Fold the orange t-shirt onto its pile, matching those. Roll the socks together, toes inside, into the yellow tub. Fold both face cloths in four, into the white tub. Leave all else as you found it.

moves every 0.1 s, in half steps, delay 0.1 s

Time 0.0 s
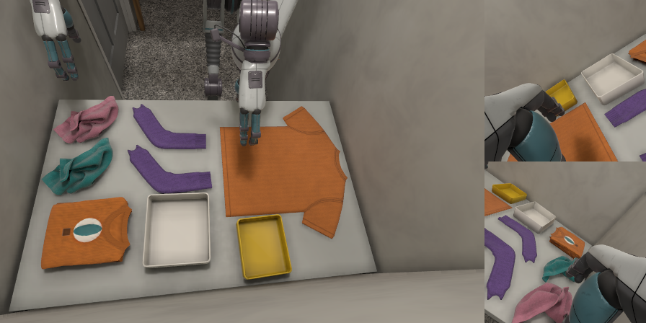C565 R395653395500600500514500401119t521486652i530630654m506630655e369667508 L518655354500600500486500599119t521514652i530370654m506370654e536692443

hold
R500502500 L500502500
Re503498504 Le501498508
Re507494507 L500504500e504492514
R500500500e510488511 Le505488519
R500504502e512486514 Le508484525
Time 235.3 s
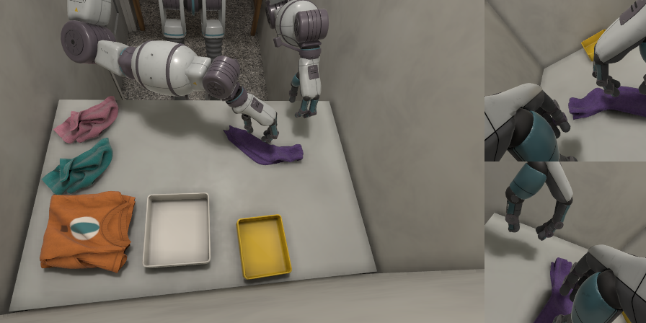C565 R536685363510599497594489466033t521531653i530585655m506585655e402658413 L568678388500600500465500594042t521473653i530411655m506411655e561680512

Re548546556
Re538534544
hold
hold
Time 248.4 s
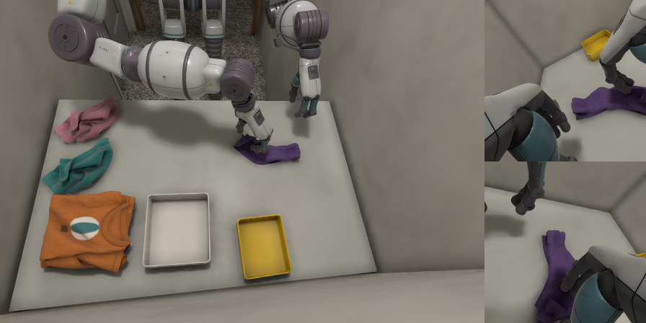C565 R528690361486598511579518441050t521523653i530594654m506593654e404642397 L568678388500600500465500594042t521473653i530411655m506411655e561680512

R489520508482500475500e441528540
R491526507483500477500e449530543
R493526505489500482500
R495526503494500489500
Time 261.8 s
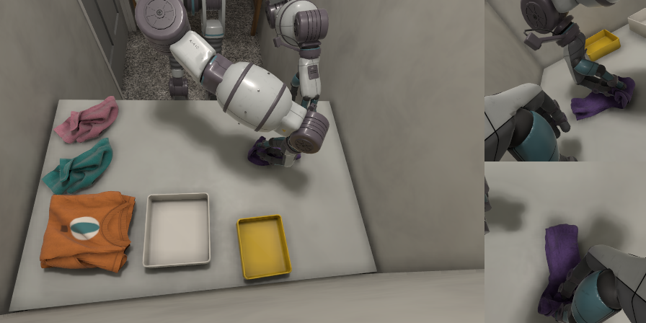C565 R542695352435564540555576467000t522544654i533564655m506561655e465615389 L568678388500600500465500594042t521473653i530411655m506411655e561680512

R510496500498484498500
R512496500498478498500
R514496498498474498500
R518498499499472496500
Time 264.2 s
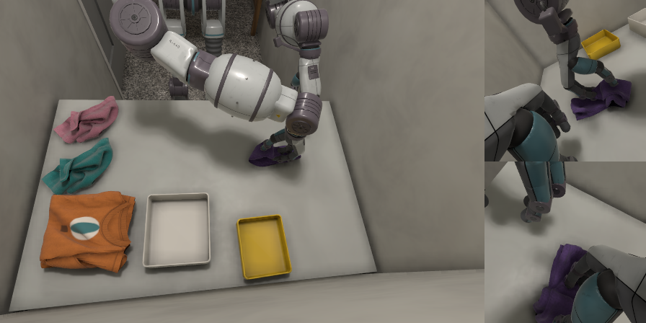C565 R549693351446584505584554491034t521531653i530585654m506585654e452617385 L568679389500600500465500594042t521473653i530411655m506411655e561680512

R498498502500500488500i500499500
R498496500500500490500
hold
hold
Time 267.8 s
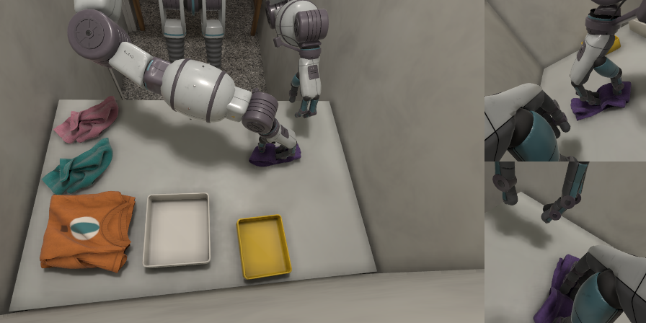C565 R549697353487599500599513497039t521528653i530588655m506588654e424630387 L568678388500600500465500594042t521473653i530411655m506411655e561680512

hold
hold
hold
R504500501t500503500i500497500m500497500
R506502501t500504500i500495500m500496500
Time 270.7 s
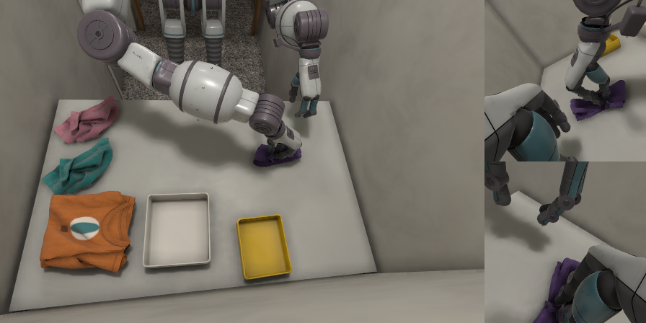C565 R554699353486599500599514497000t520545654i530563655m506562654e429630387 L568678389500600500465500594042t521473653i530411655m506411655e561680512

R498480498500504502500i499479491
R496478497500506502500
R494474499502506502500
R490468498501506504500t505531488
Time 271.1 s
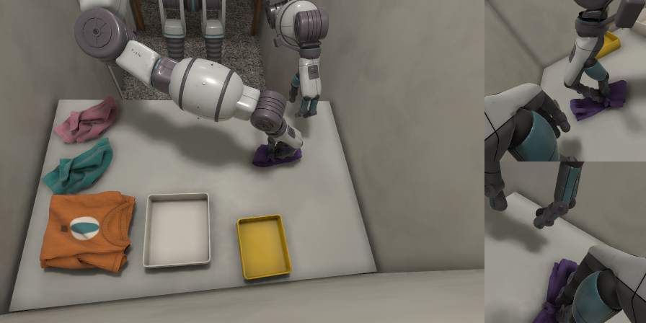C565 R553696353485599500599515495000t519544654i530562655m506562654e429628386 L568678388500600500465500594042t521473653i530411655m506411655e561680512

R488466498499510504500
R486466500500512502500
R480468499500514500500
R476468500500514500500
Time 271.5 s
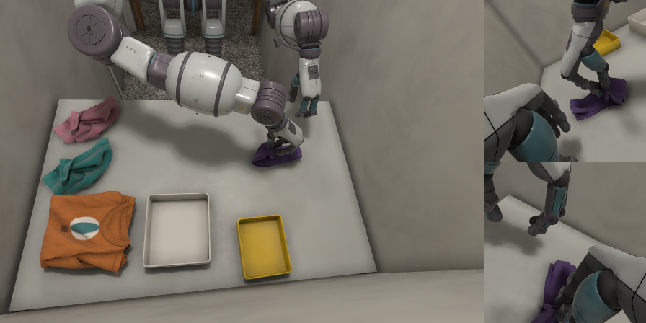C565 R551690353483599501598517489000t520544654i531562655m506562654e426625384 L568678388500600500465500594042t521473653i530411655m506411655e561680512

R473472504500512500500
R473476506502512500500
R475480506502510500500
R479484505500508502500
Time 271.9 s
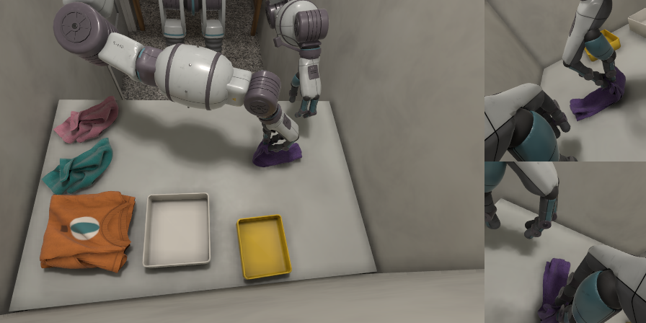C565 R546683353484599503597517480000t520544654i531562655m506562654e419624384 L568678388500600500465500594042t521473653i530411655m506411655e561680512

R481488503500506502500
R485492504500506500500
R491494503e488494496
hold
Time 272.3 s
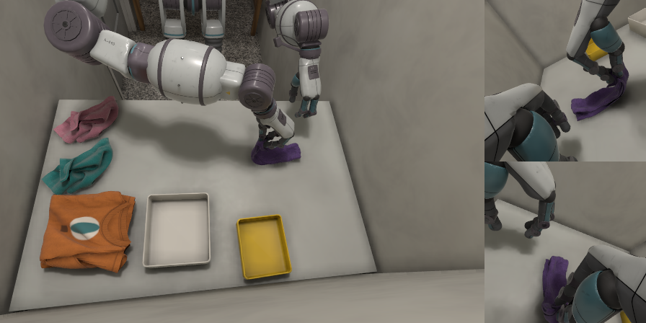C565 R542680354483599504595517474000t520544654i531562655m506562654e415624383 L568678388500600500465500594042t521473653i530411655m506411655e561680512

hold
hold
R500502500
hold
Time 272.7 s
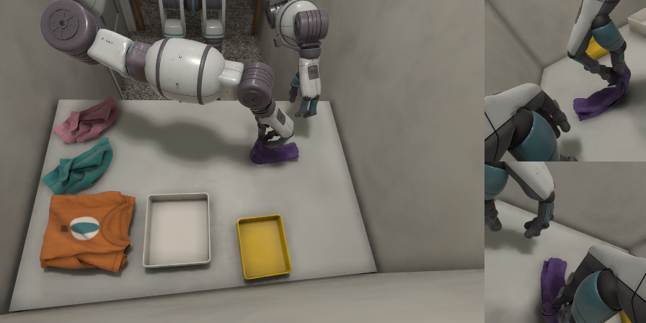C565 R541680354484599504595517474000t519544654i531562655m506562654e414623383 L568679388500600500465500594042t521473653i530411655m506411655e561680512

Re503516509
R500500502e510544526
Re518566539
Re523572546
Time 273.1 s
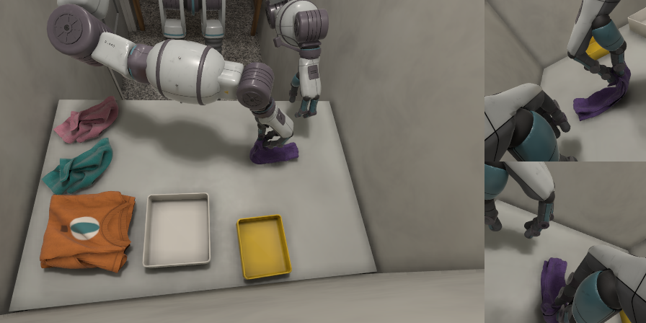C565 R541680354484599505595517474000t519544654i531562655m506562654e415627385 L568678388500600500465500594042t521473653i530411655m506411655e561680512

Re527570547
Re533566550
R502500500e537562550
R502500502e540558553
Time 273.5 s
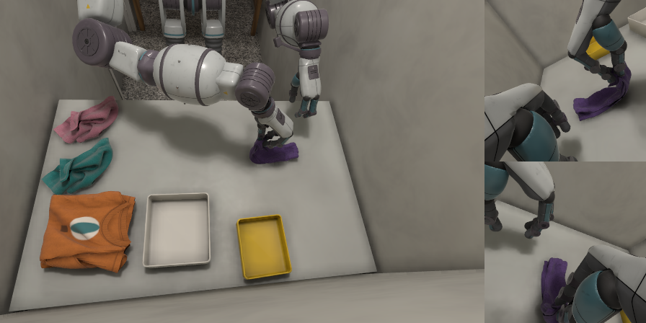C565 R541680354484599505595517474000t519544654i531562655m506562654e420641395 L568678388500600500465500594042t521473653i530411655m506411655e561680512

R502502502500500502500e544556553
Re548552556
Re552548557
Re554542557
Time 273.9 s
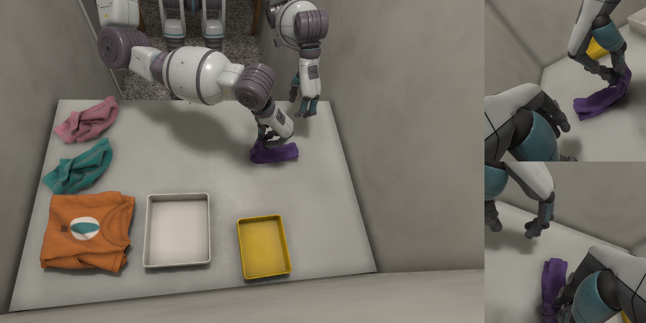C565 R541680354484599505595517474000t519544654i531562655m506562654e428653406 L568679389500600500465500594042t521473653i530411655m506411655e561680512

R502500502e551534550
Re532518531
hold
hold
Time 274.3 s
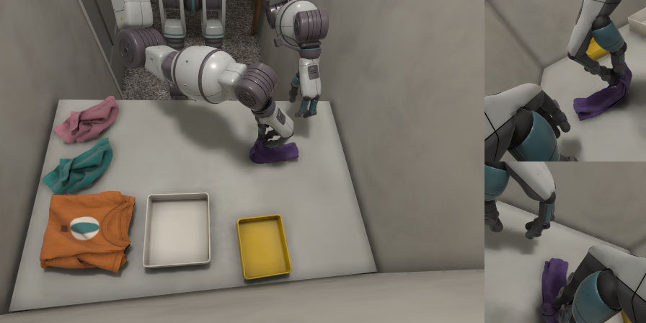C565 R541680355484599505595517473000t519544654i531562655m506562654e437660416 L568678389500600500465500594042t521473653i530411655m506411655e561680512

hold
hold
hold
R494498501e489498494
R488496502500502500500e477496488
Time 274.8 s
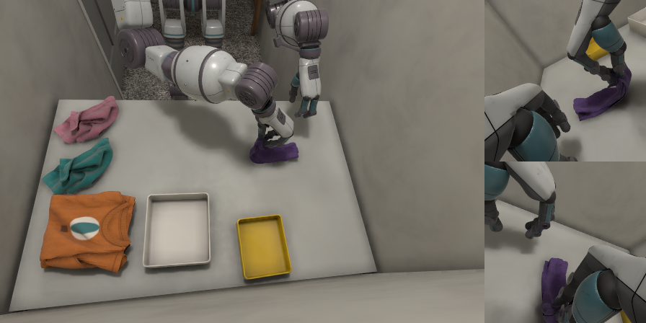C565 R541680354483599505595517473000t519544654i531562655m506562654e438660416 L568678388500600500465500594042t521473653i530411655m506411655e561680512

R480496501500504500500e468494485
R480496501e468494487
R476496500500504500500e465496489
R475496502500504500500e461496488
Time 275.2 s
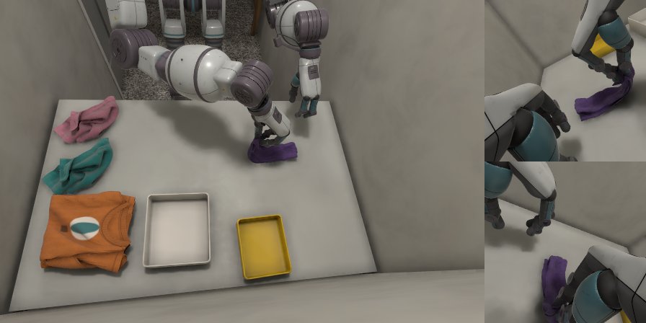C565 R538679355483598505594517472000t519544654i531562655m506562654e432659413 L568678388500600500465500594042t521473653i530411655m506411655e561680512

R469498503502506500500e453494487
R467498505502506500500e457498493
R463500506502506500500e459502502
R460506508502506500500e454500499
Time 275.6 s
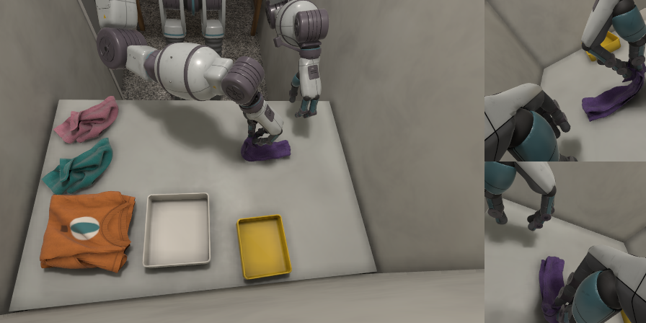C565 R532679356483598505593517468000t519544654i531562655m506562654e424658411 L568678388500600500465500594042t521473653i530411655m506411655e561680512

R458510508502506502500e443492491
R458516510501508504500e448496496
R460522510501508504500
R466526511502506502500
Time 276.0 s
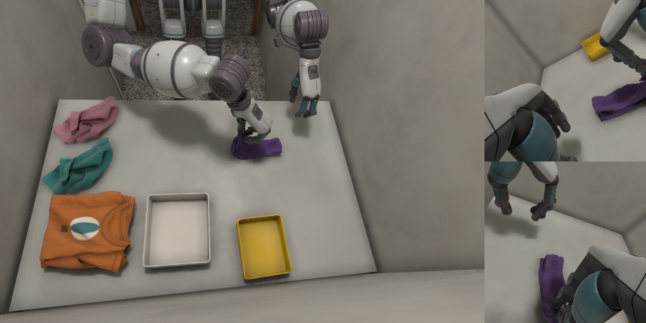C565 R524680357483598507592519465000t519544654i531562655m506562654e414658410 L568678389500600500465500594042t521473653i530411655m506411655e561680512

R470526510502504502500
R476524509501502504500
R483524505503502507500
R487524504
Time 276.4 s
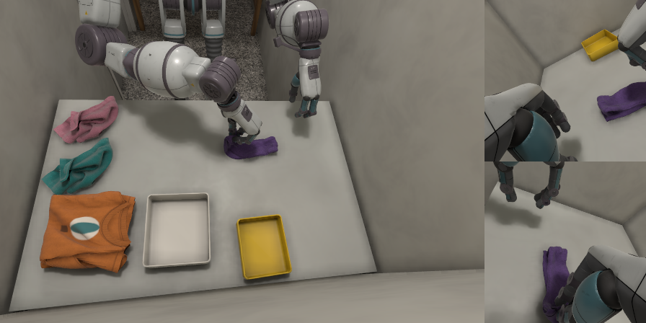C565 R517686360481598508590521461000t519544654i531562655m506562654e408660414 L568678389500600500465500594042t521473653i530411655m506411655e561680512

R490522502501500504500
R490520502501500504500
R494518501
R496516501502500502500
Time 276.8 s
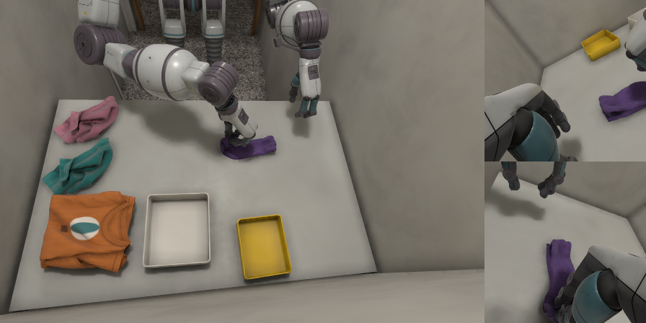C565 R515690360478597510589524461000t519544654i531562655m506562654e407660415 L568679388500600500465500594042t521473653i530411655m506411655e561680512

R498510502
hold
hold
hold
R502506498500498500500
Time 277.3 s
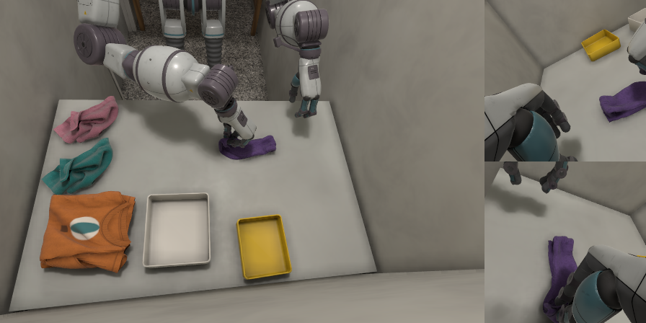C565 R514692361476597510589526461000t519544654i531562655m506562654e407661415 L568678388500600500465500594042t521473653i530411655m506411655e561680512

R504512499
R506514499500496500500
R509514497
R509514497500496500500
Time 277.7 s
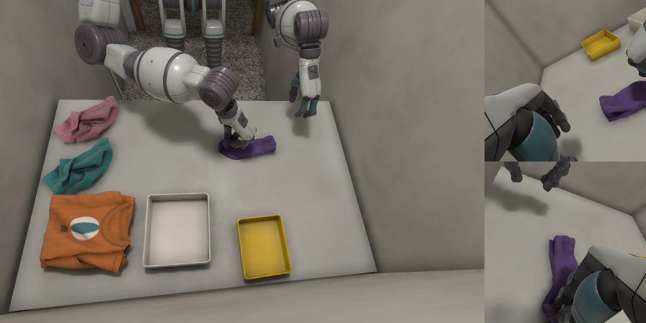C565 R514694360476597510589526463000t519544654i531562655m506562654e407661415 L568679388500600500465500594042t521473653i530411655m506411655e561680512

R506514499
hold
hold
R500500500
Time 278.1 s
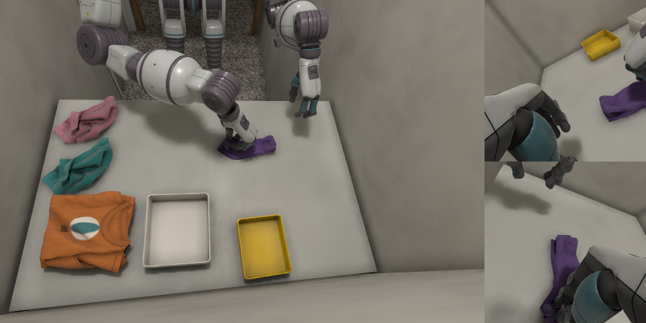C565 R516697360476597510590526464000t519544654i531562655m506562654e408661415 L568679388500600500465500594042t521473653i530411655m506411655e561680512

hold
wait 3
R500500500498498498500t504521492i498492497m500499498
R500498500t503501498i499509501m500512500
R498498500498498498500t502486499i499522501m500519500
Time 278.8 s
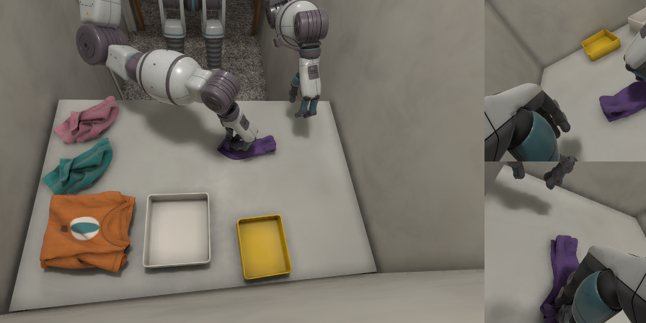C565 R516697360477597509590525464000t519544654i530562655m506562654e408661415 L568678388500600500465500594042t521473653i530411655m506411655e561680512

R500496500499498496500t503482501i500526500m500524501
Rt501484501i500521498m500515501
R500496500499498496500t500493500i500510498m500508500
R498496500499498496500t500499500i500502500
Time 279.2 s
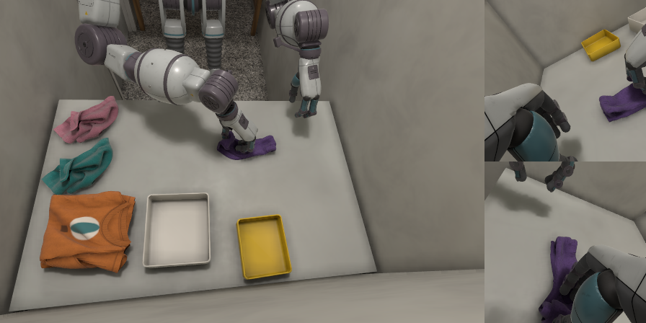C565 R516696360479597508591523465040t522527654i530589655m506588655e407661416 L568678388500600500465500594042t521473653i530411655m506411655e561680512

R498496500499498496500i500499500
R500498500499498496500
R500498500499498496500
R498498500499500496500
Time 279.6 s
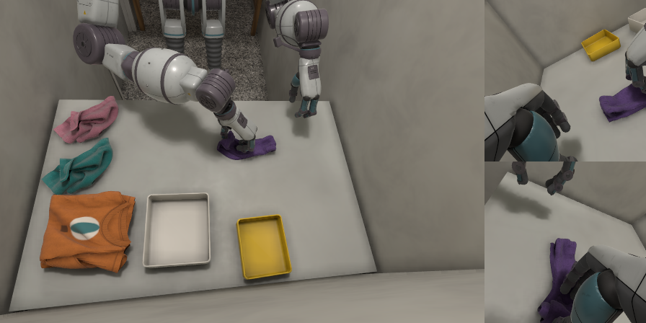C565 R516695360482598507592519467041t522527654i529589655m506589654e405662417 L568678388500600500465500594042t521473653i530411655m506411655e561680512

hold
R500498500498500498500
hold
hold
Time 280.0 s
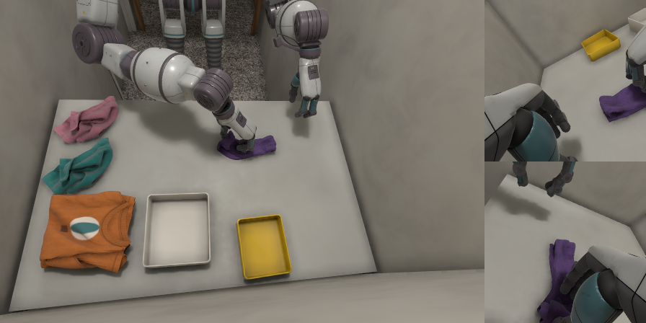C565 R516695360484599506593517467041t522527654i529588655m506589654e404662417 L568678388500600500465500594042t521473653i530411655m506411655e561680512

hold
R504496501500496498500
R510490502500492498500
R516482502499490496500
R522478501499486494500
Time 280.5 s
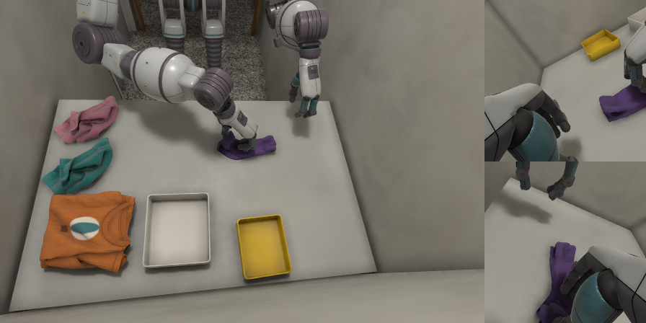C565 R517694360485599505594516470041t522527654i529588655m506589654e405662417 L568678388500600500465500594042t521473653i530411655m506411655e561680512

R524476502499484492500
R526474502499482492500
R526476502499484492500
R524476502499486494500
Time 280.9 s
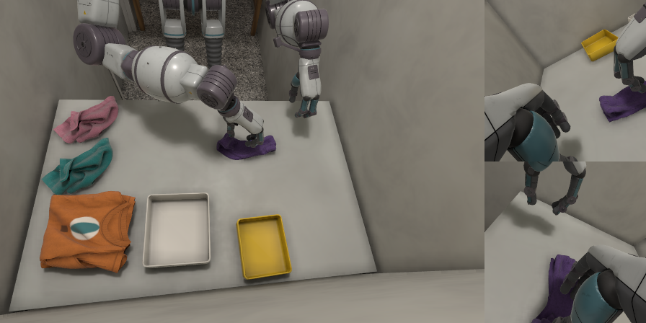C565 R521689360489599503597511479041t522527654i529588655m506589654e407660415 L568678388500600500465500594042t521473653i530411655m506411655e561680512

R520480501499488494500
R514486502499490496500
R506494501
R502498500
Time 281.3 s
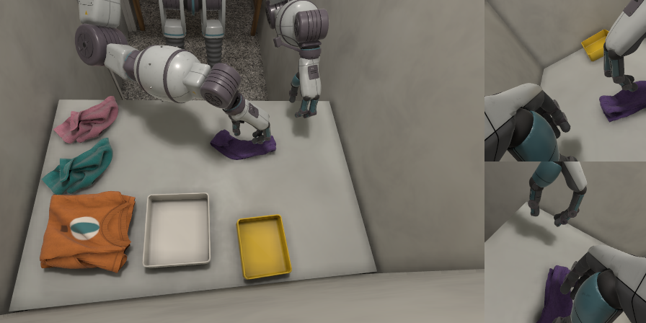C565 R526685361493600500599507489041t522527654i529588655m506589654e409659412 L568679388500600500465500594042t521473653i530411655m506411655e561680512

hold
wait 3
R492500501500502498500t500499500i500501500
R484500502500506498500t500496500i500505500m500504500
R477502503500508498500t500492500i500508500m500508500
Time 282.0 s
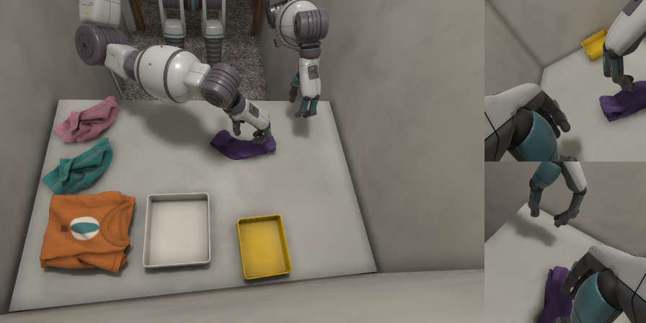C565 R526685361494600501599507488041t522527654i529589655m506589654e409659413 L568678388500600500465500594042t521473653i530411655m506411655e561680512

R475500504498508498500i500507500
R473502504498510498500t500495500
R471502506498512498500
R467506505499514496500
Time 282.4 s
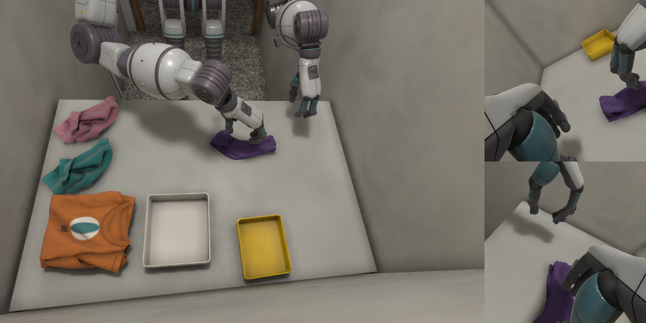C565 R521685361495600500598505482057t521520654i530597655m506597654e403661416 L568678388500600500465500594042t521473653i530411655m506411655e561680512

R465504505499514496500
R463508504499516496500
R465508505499516496500
R467514507499518494500
